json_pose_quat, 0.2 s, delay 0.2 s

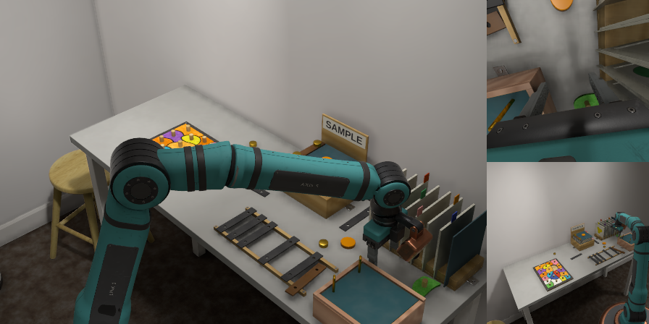R 667 -415 71, 8 1 -100, 100 -3 8, 73. Base. Camera -379 -1063 1212, 55 60 -58, 72 -70 -4
{"arm": {"position": [0.667, -0.415, 0.071], "rotation": [0.025, 0.716, 0.697, 0.032], "gripper": 0.073}, "base": [0.000, 0.000, 0.000]}

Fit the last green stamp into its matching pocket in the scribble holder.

{"arm": {"position": [0.675, -0.514, 0.060], "rotation": [0.031, 0.723, 0.689, 0.032]}}
